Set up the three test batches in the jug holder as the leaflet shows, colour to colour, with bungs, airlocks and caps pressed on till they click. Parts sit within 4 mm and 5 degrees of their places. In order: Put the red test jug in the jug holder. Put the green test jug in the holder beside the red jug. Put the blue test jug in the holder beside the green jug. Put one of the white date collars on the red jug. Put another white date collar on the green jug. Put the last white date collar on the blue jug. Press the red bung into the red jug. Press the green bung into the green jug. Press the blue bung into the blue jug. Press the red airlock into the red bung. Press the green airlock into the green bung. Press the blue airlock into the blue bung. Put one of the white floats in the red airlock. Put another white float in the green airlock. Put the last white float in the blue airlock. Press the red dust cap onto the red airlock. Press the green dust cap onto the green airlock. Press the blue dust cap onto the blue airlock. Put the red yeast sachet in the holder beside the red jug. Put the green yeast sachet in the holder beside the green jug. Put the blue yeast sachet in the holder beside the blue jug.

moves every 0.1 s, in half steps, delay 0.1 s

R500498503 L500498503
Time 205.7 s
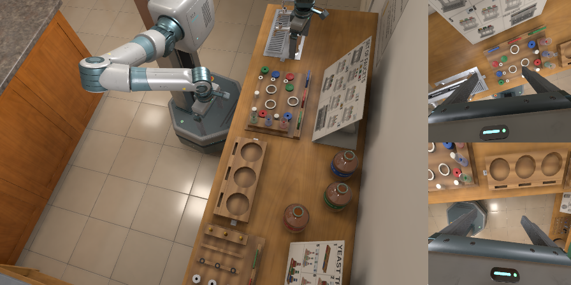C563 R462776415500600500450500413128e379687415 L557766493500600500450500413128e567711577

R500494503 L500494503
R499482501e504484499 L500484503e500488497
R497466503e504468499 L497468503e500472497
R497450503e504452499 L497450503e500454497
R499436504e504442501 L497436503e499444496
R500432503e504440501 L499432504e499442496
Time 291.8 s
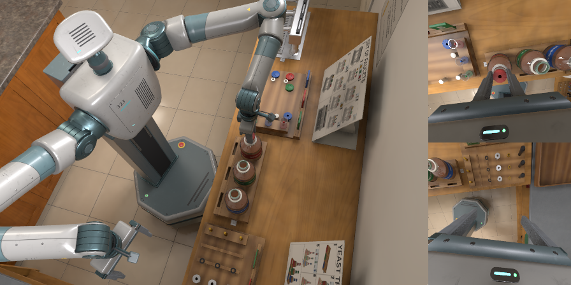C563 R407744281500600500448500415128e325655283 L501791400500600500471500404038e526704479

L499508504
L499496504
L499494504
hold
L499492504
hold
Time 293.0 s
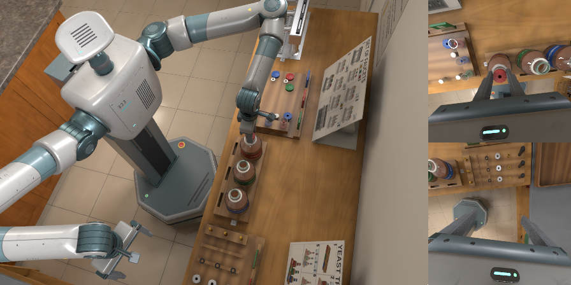C563 R407743281500600500448500415128e324655283 L501791400500600500471500404046e526704479

hold
hold
L500490503
L499474504500500500505
L503462520500498500500
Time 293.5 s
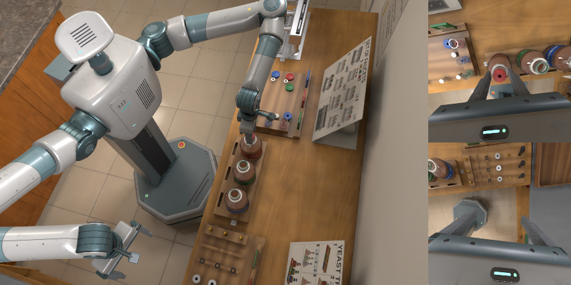C563 R407744281500600500448500415128e324655283 L501790400500600500471500404051e526703479

L506458542
L515468573500496500500
L519482603500494500500
L523500624500492500500e471506632
L525512637500492500500e461512644
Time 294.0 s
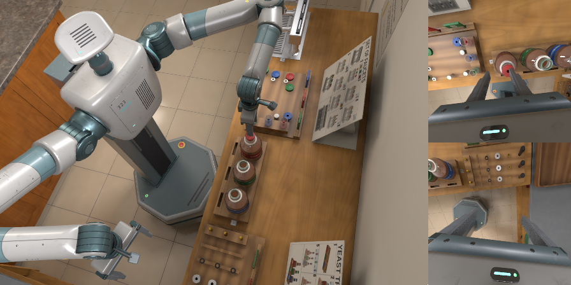C563 R407744281500600500448500415128e324655283 L503783409500600500473500404056e524701490

L523522638500492500500
L523530638501490501500
L525538637501490501500
L525542634501490501500
L523548636501488499500
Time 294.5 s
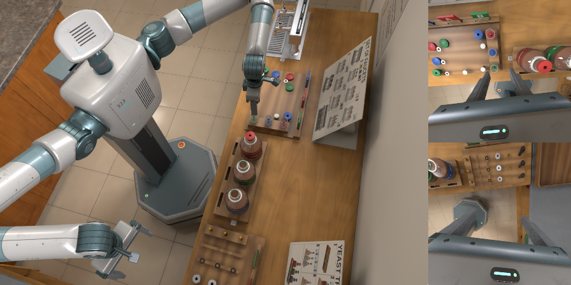C563 R407743281500600500448500415128e325655283 L508788436500600499479499402056e514705520

L523550633501488499500
L523552633501488499500
L523552633501488499500
L523552633501488499500
L522552631500488500500
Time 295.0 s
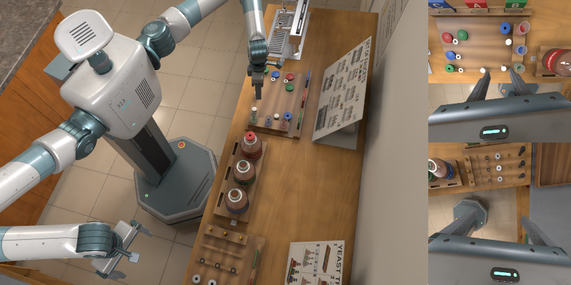C563 R407743281500600500448500415128e325655283 L513798462500600500487500401056e497712544

L523552633500490500500
L523550633500490500500
L522548634501490499500e414512559
L523546633501490499500e418510551
L522546631501490499500e425512544
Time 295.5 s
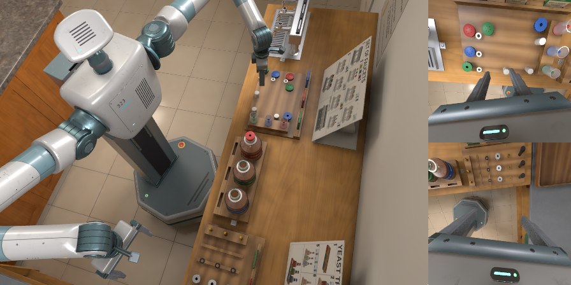C563 R407743281500600500448500415128e325655283 L518808488499600499494499400056e479714559

L522548629501490499500e437506536
L520548613e452504526
L516546595501494499500e466504517
L510540566
L506534542
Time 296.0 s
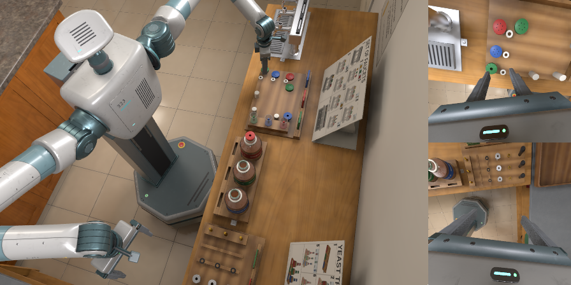C563 R407743281500600500448500415128e325655283 L522818512500600499500499400056e467716566

L503522523501498499500
L500512511
hold
hold
hold
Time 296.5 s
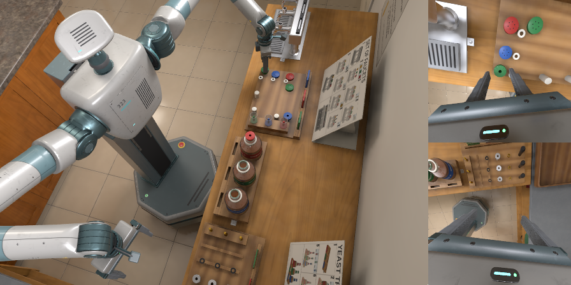C563 R407743281500600500448500415128e325655283 L523823517500600500501500400056e466716567

hold
hold
L499498499
L497498497
hold
L497498497
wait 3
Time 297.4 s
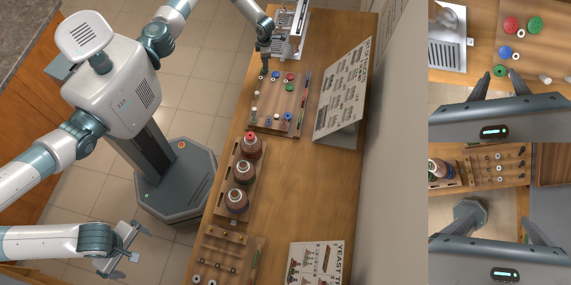C563 R407743281500600500448500415128e325655283 L523823517500600500501500400056e466716567

L499508499
L499518499
L499528499
L499532501
L499528501
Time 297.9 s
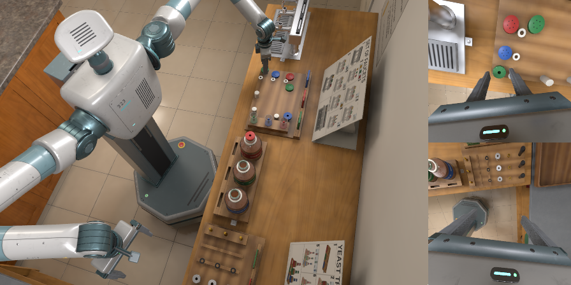C563 R407743281500600500448500415128e325655283 L523826517500600500501500400056e468716566

L499520501
hold
hold
hold
L497498500500500500460
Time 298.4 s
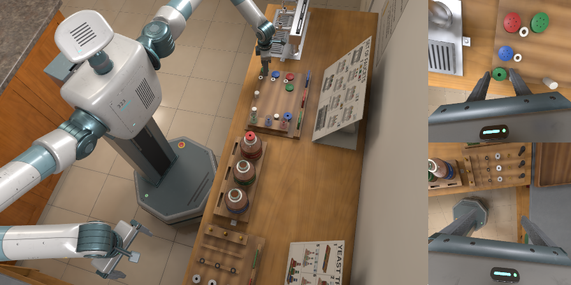C563 R407743281500600500448500415128e325655283 L523829517500600500501500400056e470716565

L497498500500500500460
L497498500500500500460
L499498499500500500490
L499496499500500500490
L500484500500500500490
L499470499
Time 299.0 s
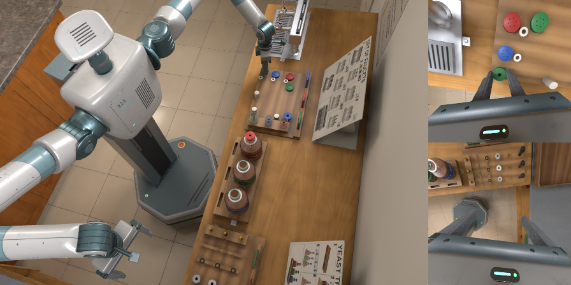C563 R407743281500600500448500415128e325655283 L523829517500600500501500400039e470716565

L494454486
L488444466500502500500
L483438435500504500500
L477436407500506500500
L472438386500506500500
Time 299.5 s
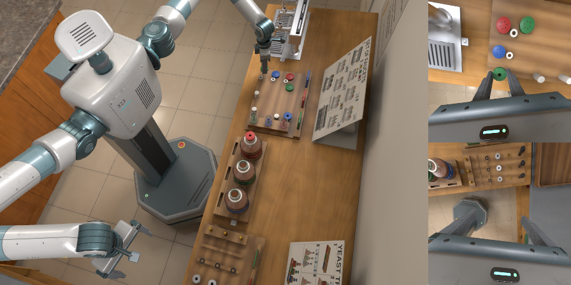C563 R407743281500600500448500415128e325655283 L522820510500600500500500400039e468716566

L470440374500506500500
L467442369500508500500
L467442366499508501500
L467442366499508501500
Re501500499 L467442366499508501500e593484426
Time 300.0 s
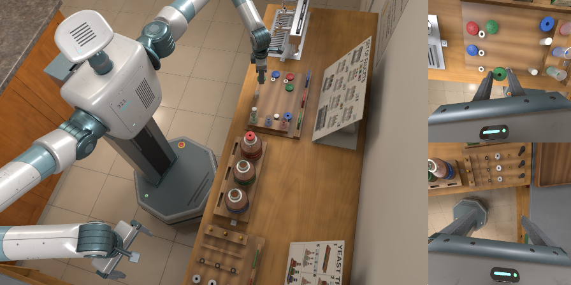C563 R407743281500600500448500415128e325655283 L516809485500600500496500400039e479715559

L467440369500510500500e597478416
L467438369500510500500e598472409
L467436372500510500500e596470400
L465436370499510501500e593464392
L467436369499508501500
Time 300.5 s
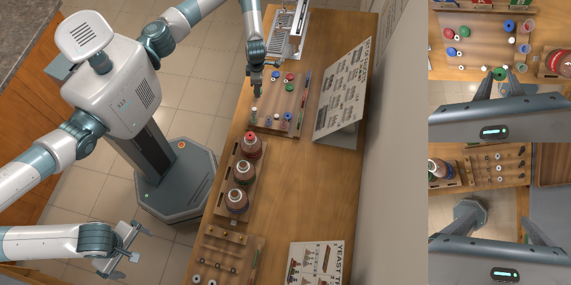C563 R407743281500600500448500415128e325655283 L510797459500600500489500401039e498711543

L467438369499508501500
L467440369500510500500
L467444366500510500500e573460358
L467448363500510500500e564456350
L465454362499510501500e554458348
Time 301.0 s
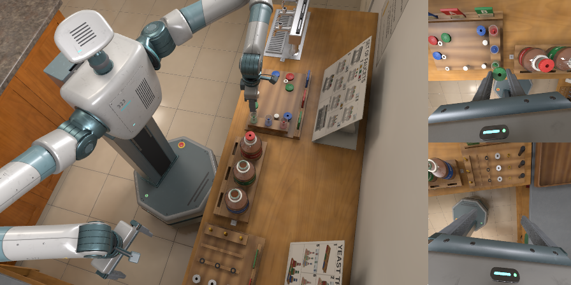C563 R407744281500600500448500415128e325655283 L504785432500600501483501401039e515704518

L465460362499508501500e544464347
L465466359499508501500e534468340
L465476359499508499500
L464482357499508499500
L465490356497508500500
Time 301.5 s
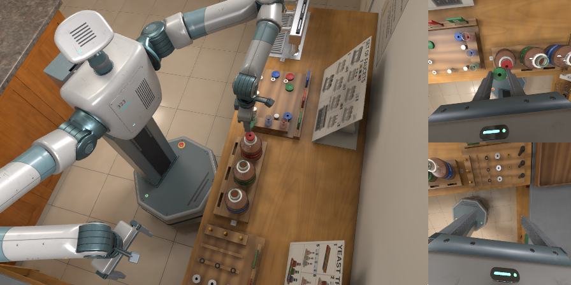C563 R407744281500600500448500415128e325655283 L498778404500600501477501403039e524696486

L465496359497508500500
L468504367497506500500e492502357
L471512379497506500500
L477520404
L483524429
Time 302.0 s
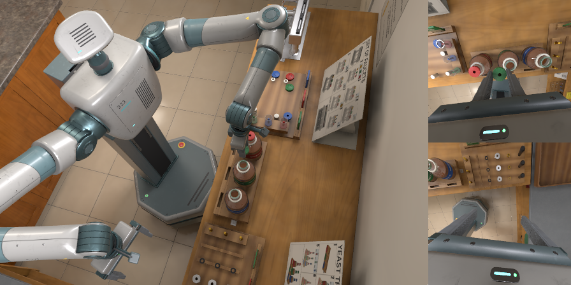C563 R407744281500600500448500415128e325655283 L492779377500600501473501404039e524696457

L490528459499502499500
L494528480
L497524494
L497516500
hold
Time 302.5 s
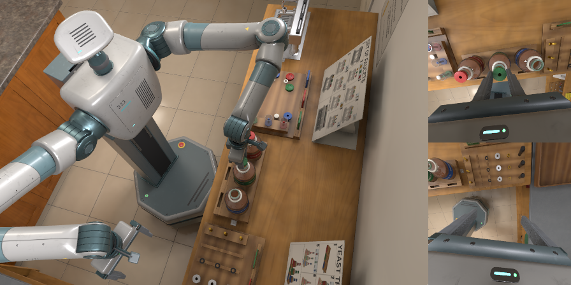C563 R407744281500600500448500415128e325655283 L491784370500600500472500404039e523699446

L500504503
hold
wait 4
L499498504
L500498506
hold
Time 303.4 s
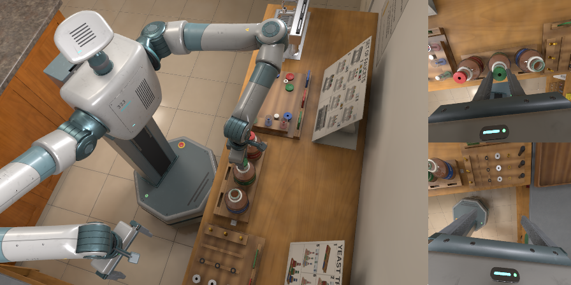C563 R407744281500600500448500415128e324655283 L491785370500600500472500404039e523700446

L500498506
hold
hold
hold
L499504501
L500510503
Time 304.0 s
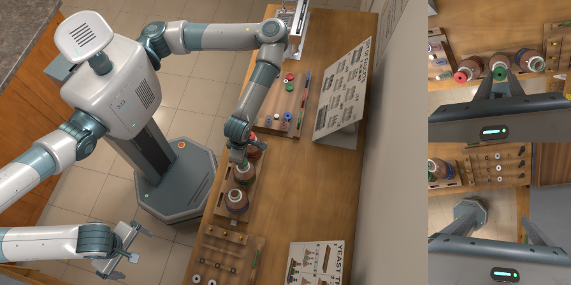C563 R407744281500600500448500415128e324655283 L491785370500600500472500404039e523700447

L500516503
L500518503
hold
hold
hold
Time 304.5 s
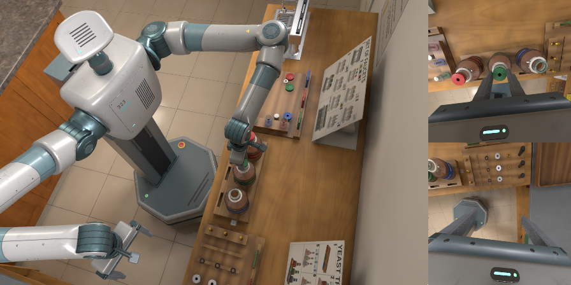C563 R407744281500600500448500415128e324655283 L491788370500600500472500404039e523702447

hold
L497506503
L499512504
L500520503
L500522503
L500520503
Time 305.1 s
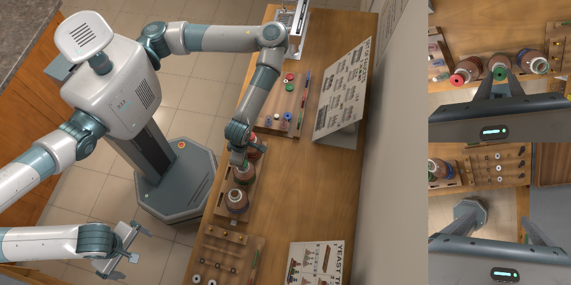C563 R407744281500600500448500415128e324655283 L491790370500600500472500404039e523703446

L500524503
hold
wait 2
L500508503
L500496503
L500492503
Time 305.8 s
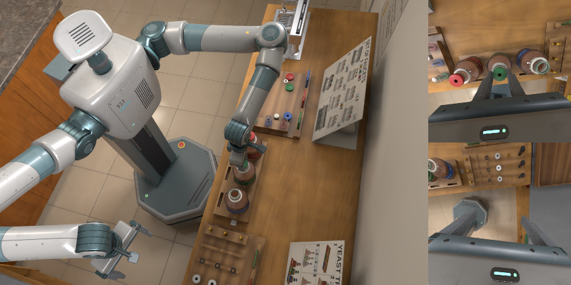C563 R407744281500600500448500415128e325655283 L491791370501600500472500404039e523704446

hold
hold
hold
L499492504500500500512
hold
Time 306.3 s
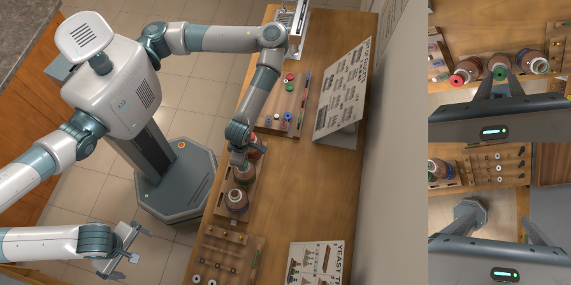C563 R407744281500600500448500415128e324655283 L491791370500600500472500404039e523704446

hold
hold
L500498503
L499486501e499486499
L500472506
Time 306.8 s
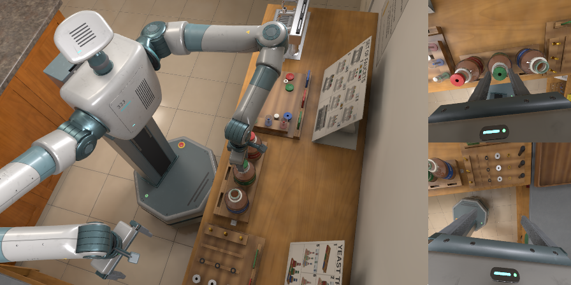C563 R407744281500600500448500415128e324655283 L491790370500600500472500404051e523703446

L511460520500496500500
L526456542500490500500
L549466570500484500500
L567478594499478501500
L581492611499472501500
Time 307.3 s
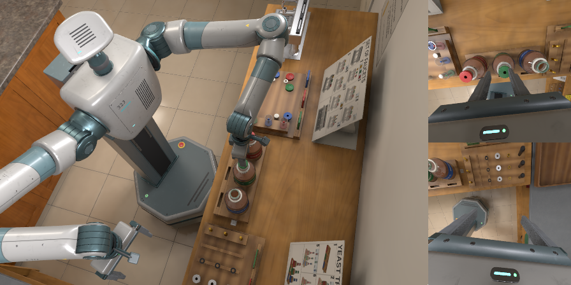C563 R407744281500600500448500415128e324655283 L494783375500600500476500403051e524699453

L587502620500468500500e507502639
L591512621500464500500e499506637
L591516621501462499500
L593522620501460499500
L593524620501460499500
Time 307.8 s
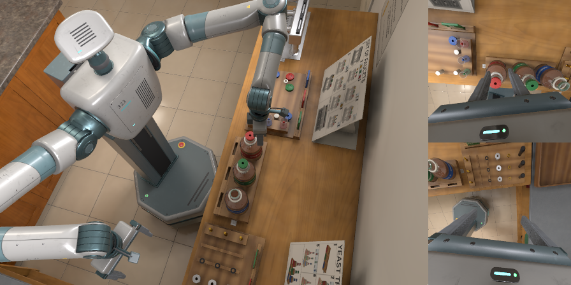C563 R407743281500600500448500415128e324655283 L511784397500600499497499400051e525699480

L591530621500458500500
L588534621500458500500e474522609
L586542621500458500500
L583548618501460499500
L574562616501462499500
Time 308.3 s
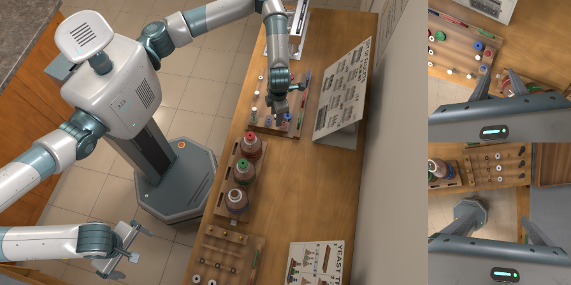C563 R407744281500600500448500415128e324655283 L529790421500600499525499403051e521704504

L567576608501464499500
L554596593501466499500
L541608578501468499500e486542531
L526608554501474499500e494538511
L514598534499478499500
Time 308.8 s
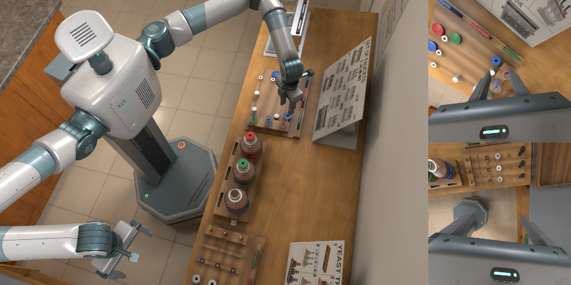C563 R407743281500600500448500415128e324655283 L542806441499600500548500412051e516712517

L507576518499486499500
L503554508499490499500
L500530503
L499514501
hold
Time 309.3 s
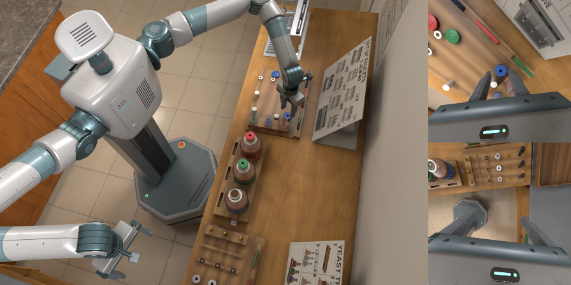C563 R407743281500600500448500415128e325655283 L544821445500600500557500418051e516718517

hold
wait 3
L499498499
hold
hold
hold
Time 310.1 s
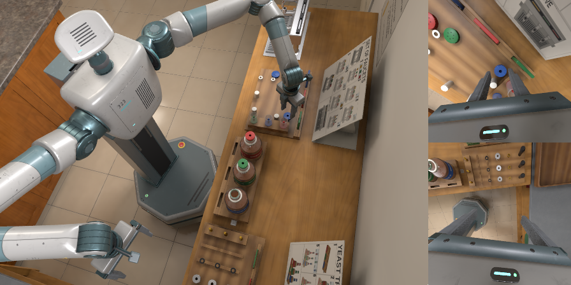C563 R407743281500600500448500415128e325655283 L544822445500600500557500418051e516718517

L497510500
L496524499
L497534500
L497538500
L499532501
L499522501
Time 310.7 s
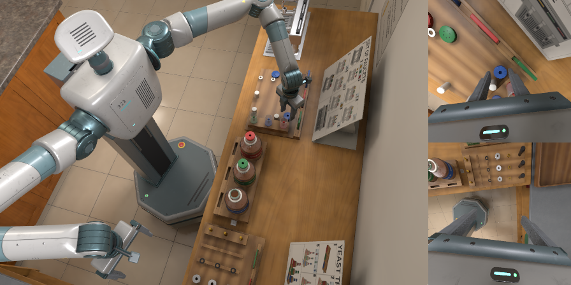C563 R407743281500600500448500415128e325655283 L544826445500600500558500418051e516720515

L499512501
hold
hold
L499500501500500500460
L499498501500500500460
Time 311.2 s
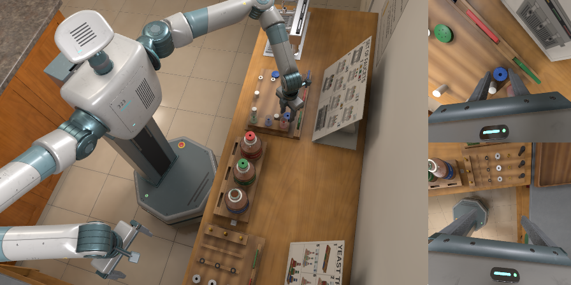C563 R407743281500600500448500415128e325655283 L544829445500600500557500418051e516721515

L499498501500500500461
hold
L497496500
L497484500
L497470500
L499448499500502500500
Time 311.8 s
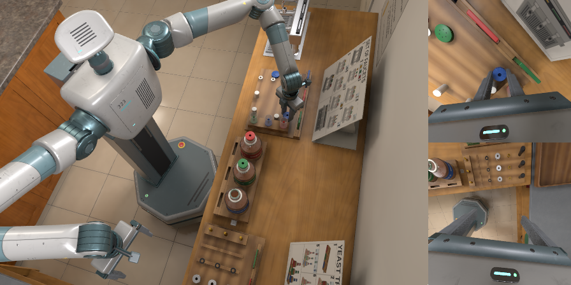C563 R407743281500600500448500415128e325655283 L544828445500600500557500418037e516721515

L497430497500506500500e500464506
L493406490500512500500e500454506
L489386483501516501500e499452507
L479378465501518501500e501450496
L470378448501522501500
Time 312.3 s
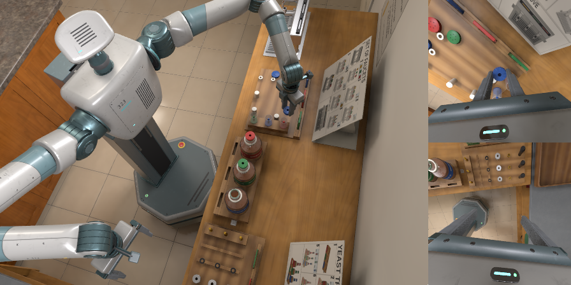C563 R407743281500600500448500415128e325655283 L543812443500600500552499415037e516715517

L459390425500524500500
L447406408500526500500
L440424396500526500500
L434440387501528501500
L430452383500528500500e532470394
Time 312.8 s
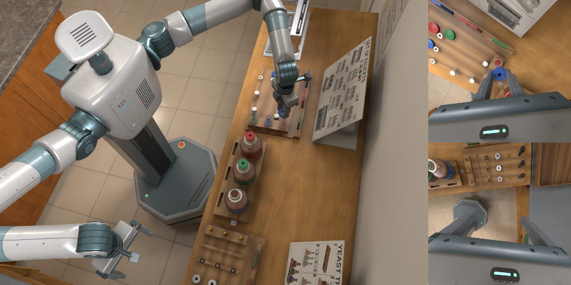C563 R407743281500600500448500415128e325655283 L535793426500600500537500407037e519706510

L427460383500530500500
L426464382500530500500
L424466380499530501500
L424466380499530501500
L423468382499530501500e509480374
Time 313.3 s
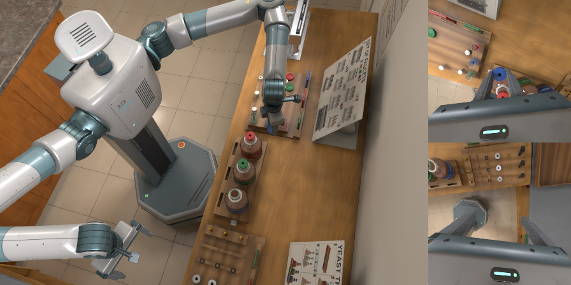C563 R407744281500600500448500415128e325655283 L521785402500600500518500402037e524701488

L423470382500530500500e503478371
L420472382500530500500e496480364
L420474382500530500500e491484367
L420476382497530500500e484490366
L420478382497528500500e478494369
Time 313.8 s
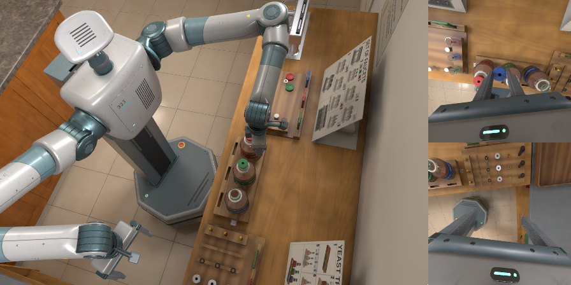C563 R407744281500600500448500415128e324655283 L506780378500600501497501400037e525697462

L420482382497526500500e471496367
L420488382499524501500e464498366
L420494382499524501500
L424502389497520500500
L433512400499518499500
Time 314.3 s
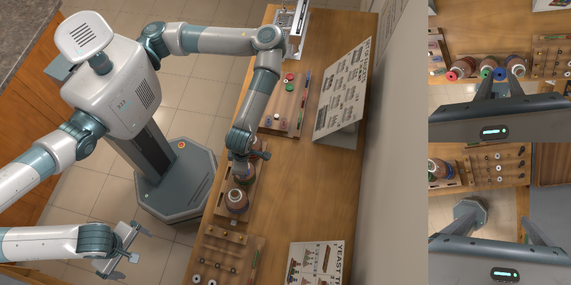C563 R407744281500600500448500415128e325655283 L490777354499600501480501402037e519696436

L446520421499514499500
L461526442499510499500
L477528466497506500500
L489528486
L494524497
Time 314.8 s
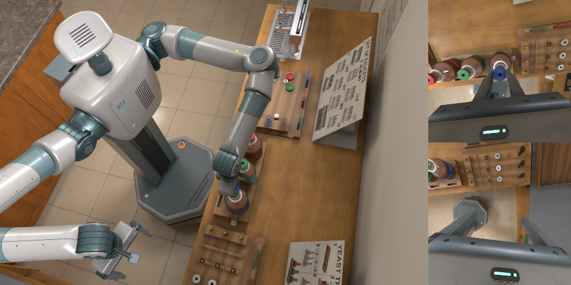C563 R407744281500600500448500415128e325655283 L482782340500600501472501404037e513699419

L499516501
L499510501
hold
hold
L499498504
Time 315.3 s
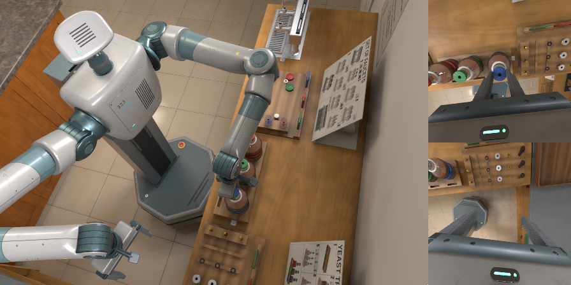C563 R407744281500600500448500415128e325655283 L481785340500600500472500404037e512702418

hold
hold
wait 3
L500498506
hold
hold
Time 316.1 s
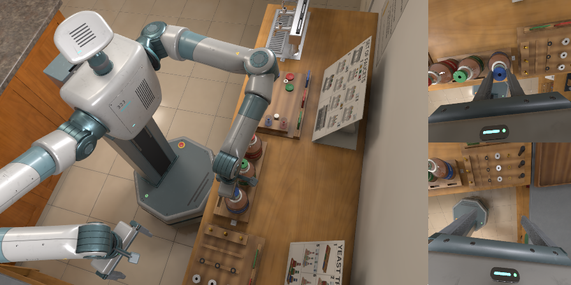C563 R407744281500600500448500415128e325655283 L481785340500600500472500404037e512702418

hold
hold
L500504503
L500510503
L500516503
L499518501
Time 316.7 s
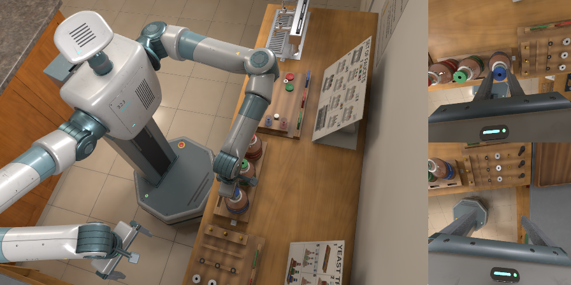C563 R407744281500600500448500415128e325655283 L481786341500600500472500404037e513702418

hold
L499506501
hold
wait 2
L500504503
L500512503
